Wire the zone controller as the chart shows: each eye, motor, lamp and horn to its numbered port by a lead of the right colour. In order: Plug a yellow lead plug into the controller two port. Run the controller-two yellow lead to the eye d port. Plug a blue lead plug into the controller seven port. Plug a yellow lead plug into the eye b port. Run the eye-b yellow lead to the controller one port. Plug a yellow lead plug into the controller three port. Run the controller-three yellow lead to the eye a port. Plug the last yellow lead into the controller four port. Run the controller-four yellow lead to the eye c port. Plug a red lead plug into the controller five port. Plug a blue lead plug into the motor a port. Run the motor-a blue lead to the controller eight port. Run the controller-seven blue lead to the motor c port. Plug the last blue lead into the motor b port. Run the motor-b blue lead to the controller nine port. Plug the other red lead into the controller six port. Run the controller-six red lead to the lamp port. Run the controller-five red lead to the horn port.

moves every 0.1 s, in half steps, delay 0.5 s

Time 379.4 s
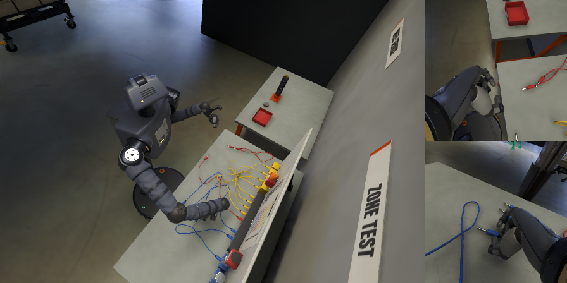C555 R509824326482591463410500543014t517526606i517568608m506543574r490540566l478539559e481740311 L537793486530579447466457417014t517473607i517433608m506456574r490460566l479461559e447790496

hold
hold
Rt500505500i500495500
hold
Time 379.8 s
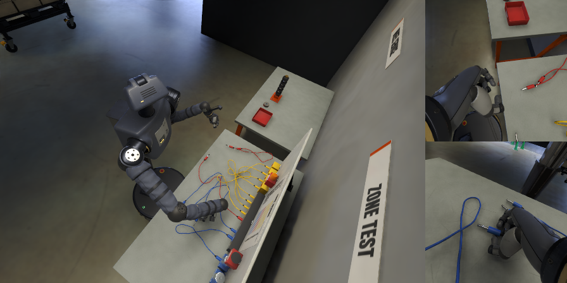C555 R508828326483591463409500541014t517526606i517568608m506543574r490540566l478539559e481743313 L537793486530579447466457417014t517473607i517433608m506456574r490460566l479461559e447790496

Ri500495500
Ri500495500
Ri500495500
Rt501501500i501495500
